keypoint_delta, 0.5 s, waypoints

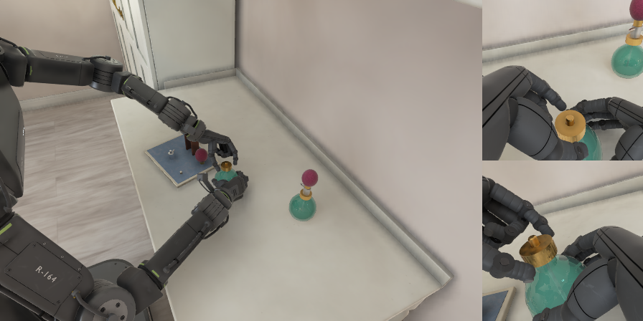R -28 643 638, -32 47 82, 93 -2 37, 65, tips 13 2 105, 18 77 106, 3 81 105, -10 77 103, -23 77 91. L -28 595 644, 29 82 -50, -87 2 -49, 27, tips 13 -12 105, 13 -66 105, 5 -37 61, -8 -34 54, -18 -34 48. Base. Camera 1446, 2 67 74, 100 -2 0

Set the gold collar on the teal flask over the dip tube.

R500501501513499505485501494t501544491i498474498m500486499r502492500l500500500 L495486508496501499504501503t500500500i500500500m500500501r500500501l501501502 B500500500
